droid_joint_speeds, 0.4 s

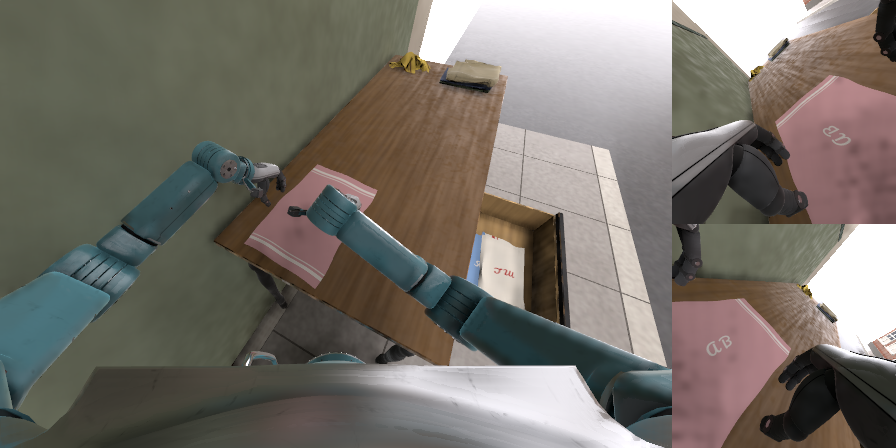R joints 36 -1 -52 96 -13 -106 71, 470 -25 901, 1 0 -100, 90 -44 1, 50, tips 15 14 124, 21 79 125, 4 79 125. L joints 47 31 -43 85 43 -63 8, 579 184 902, 0 0 -100, -90 44 0, 50, tips 15 -14 125, 21 -79 125, 4 -79 125. Torso joints 355. Base. Head 0 55. Camera 125 1 1400, 57 0 -82, 0 -100 0

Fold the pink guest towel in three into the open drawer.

[0.00, 0.00, 0.00, 0.00, 0.00, 0.00, 0.00, 0.48, 0.000, 0.000, 0.000, 0.000, 0.000, 0.000, 0.000, 0.000, 0.000, 0.00, 0.00, 0.00, 0.00, 0.00, 0.00, 0.00, 0.49, 0.000, 0.000, 0.000, 0.000, 0.000, 0.000, 0.000, 0.000, 0.000, 0.000, 0.033, 0.051, -0.069, 0.00, 0.00]
